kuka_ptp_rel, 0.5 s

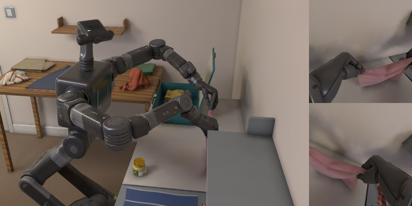R joints 99 38 -90 96 63 -58 67, 603 -98 198, 8 25 -96, 99 5 9, 0, tips 14 44 125, 23 49 125, 4 49 125, -13 47 122, -28 49 110. L joints 110 49 -106 103 67 -38 87, 590 121 226, 13 -56 -82, -99 -12 -8, 0, tips 10 -49 124, 22 -50 126, 3 -55 129, -12 -47 122, -27 -49 109. Torso joints 245. Base. Camera 644 -1337 951, -20 88 -44, 98 22 0

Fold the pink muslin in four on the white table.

R: PTP_REL {A1 -1.77, A2 4.68, A3 -1.52, A4 10.78, A5 -4.94, A6 -1.23, A7 7.09}
R: GRIP(0.3)
L: PTP_REL {A1 -2.69, A2 4.31, A3 0.48, A4 9.82, A5 -8.12, A6 -2.28, A7 7.12}
SET_torso({t1 -1.6})
